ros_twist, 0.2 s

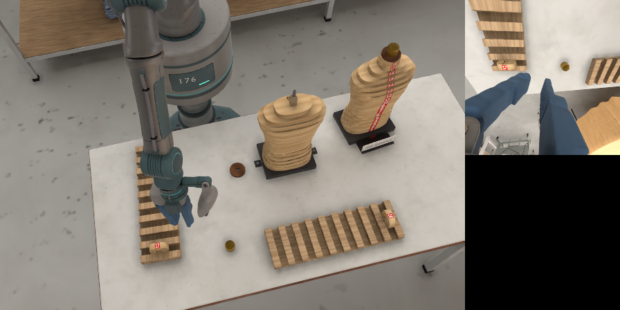R 624 -134 184, 23 4 -97, 39 91 13, 23. Base. Camera 1059 -86 1283, -47 10 -88, 29 96 -5

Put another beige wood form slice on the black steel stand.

twist: {linear: {x: 0.055, y: -0.209, z: -0.130}, angular: {x: -0.20, y: 0.64, z: 0.82}}
gripper: {position: 0.023}
cmd_vel: {linear: {x: 0.000, y: 0.000}, angular: {z: 0.00}}
